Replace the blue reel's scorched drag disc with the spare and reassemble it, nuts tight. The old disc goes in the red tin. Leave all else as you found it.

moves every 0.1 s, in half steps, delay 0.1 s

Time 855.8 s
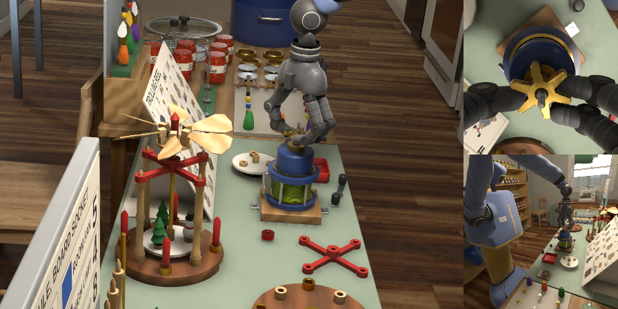C524 R544658627500600500575500434025t500474658i515524660m485519660e602528712

R502496499500494500500
hold
hold
R502484499
R502468499e514486495
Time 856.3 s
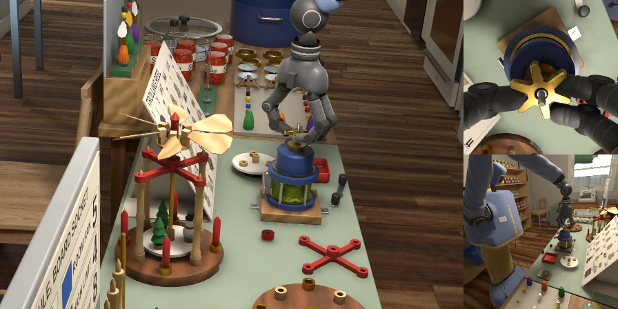C524 R544657627500600500581500441024t500474658i515524660m485519660e603528712

R503450497e522476493
R501440496
R497450489
R491472477500502500500
R484506457502508500500
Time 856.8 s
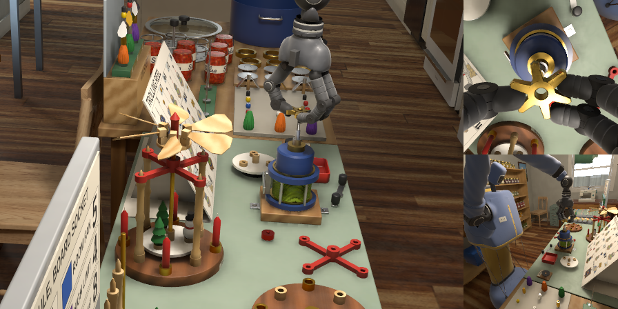C524 R544645625500600500581500441024t500474658i515524660m485519660e609522711

R478538441502516500500
R472560431500522500500e445546442
R474570433500522500500
R477574438500524502500
R478578443500524502500
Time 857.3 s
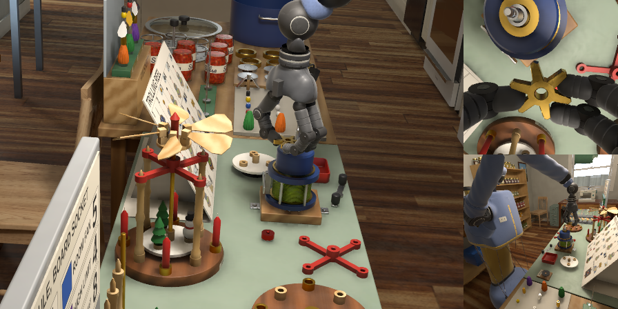C524 R537658609501600501570500428024t500474658i515524660m485519660e598530697

R479584445498524501500e446568453
R482586448498522501500
R485588455500524502500
R487590464500522502500
R492584475500514502500e463564476
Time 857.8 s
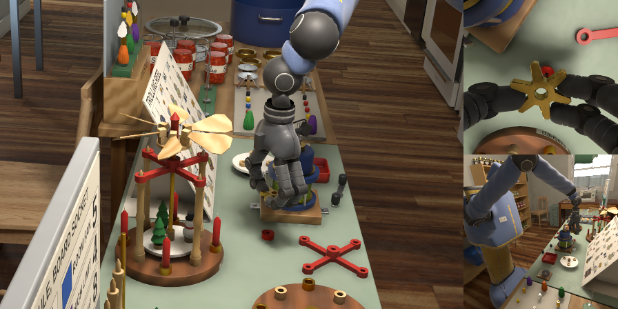C524 R531682596501600501552500414024t500474658i515524660m485519660e584548684

R495568488500508502500e475548485
R501550496e481536493
R502532499e486526498
R502512499e492514498
hold
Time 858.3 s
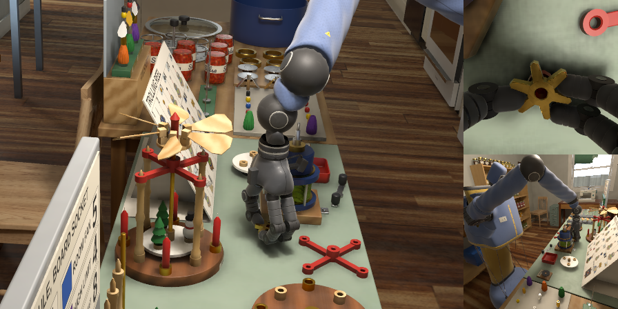C524 R530697594500600501547500412024t500474658i515524660m485519660e577560680

R502498499
Rm500490495
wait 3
R502498500
hold
hold
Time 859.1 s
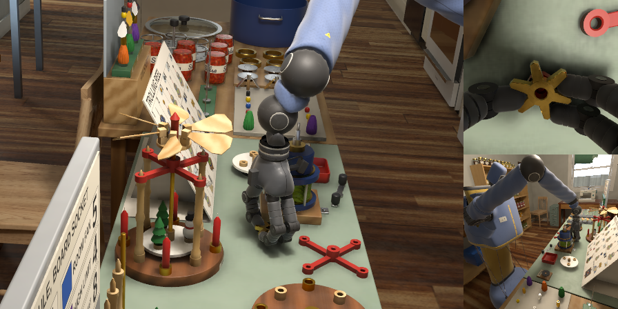C524 R530698594500600500547500412024t500474658i515524660m485519660e577560680

hold
R500500498t500505498i500495498m500495498
R500502498t500500499i500499500m500499500
Rt500499500i500501500m500501500
R502500500t500498500i500503500m500503500
Rt500497500i500504500m500504500
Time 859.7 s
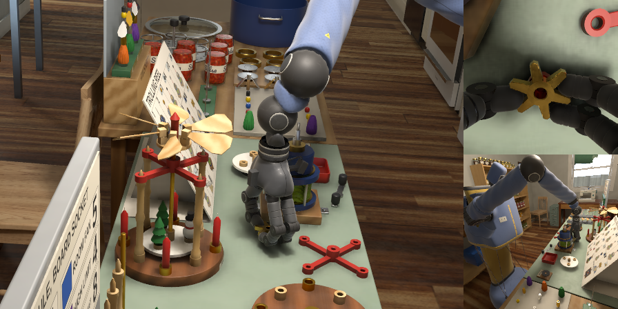C524 R530698594500600500547500412027t500473658i515525660m485520660e577561680

Rt500492500i500508500m500512500
Rt500488503i500513504m500514501
R502492499t500492502i500508502
R502472499t500498501i500503500
R502450499i500499499m500502501
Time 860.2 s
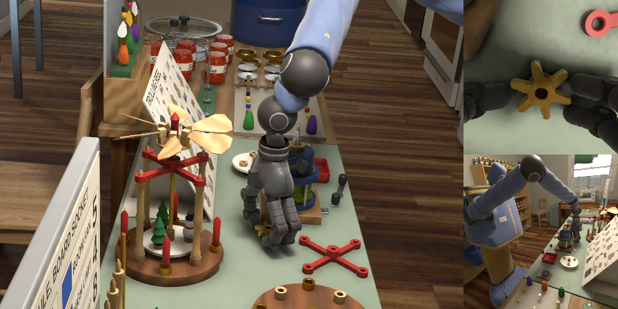C524 R530697594500600500547500412051t500461660i515537663m485534661e577560681

R503426503500496500500e522458510
R507410512500492500500e531444514
R515404529500488500500e538438530
R522404545500484500500e542436546
R528410561500484500500e543440556
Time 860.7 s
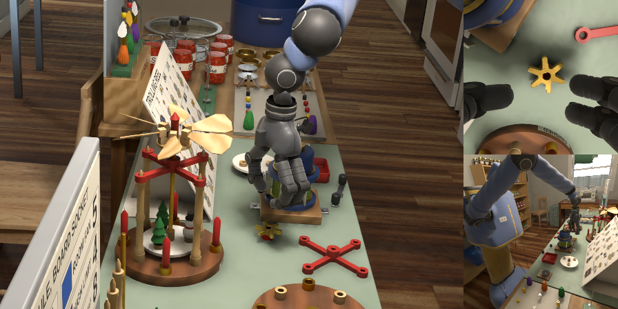C524 R532676599499600500553500415050t500463660i515536662m485535662e585547686

R534420571500484498500e545444565
R536432577502484499500
R537440582502484499500
R537458580500486498500
R535480575500490498500e533480564
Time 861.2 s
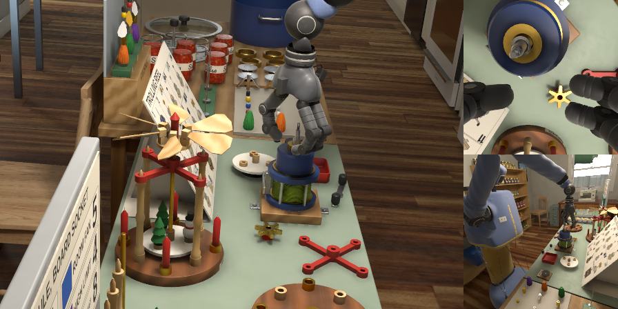C524 R541656619499600500565500424050t500463660i515536662m485535662e598531705

R523512549502494499500
R512536519
R503542503
R500532498
R502516499
